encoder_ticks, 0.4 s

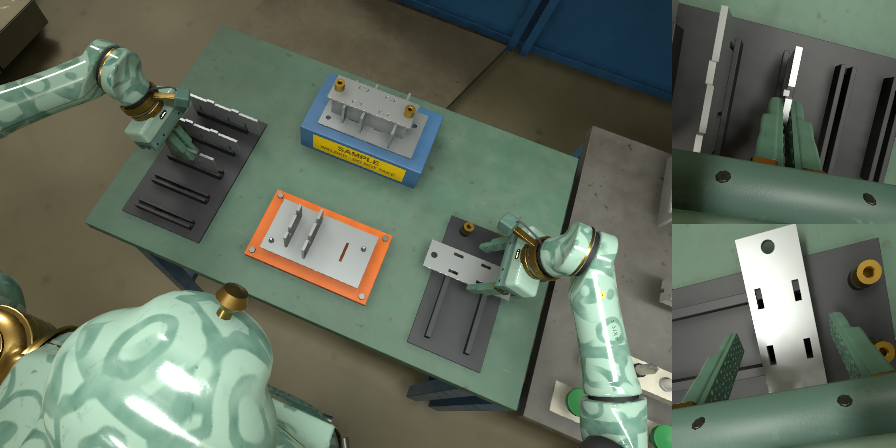R joints 66 57 -49 94 -120 106 -94, 523 -295 54, 0 42 -91, 100 -1 0, 76. L joints 100 64 -96 94 -92 84 -90, 518 302 63, -1 -43 -90, -100 1 1, 4. Torso joints 241. Base. Camera 176 -101 859, 37 10 -92, 38 -92 5
2795,2701,1491,3115,683,3256,981,76,3189,2776,954,3119,998,3004,1026,4,241,0,0,2048

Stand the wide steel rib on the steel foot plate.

2795,2701,1491,3114,683,3256,980,76,3261,2786,994,3189,973,3061,1159,0,241,0,0,2048
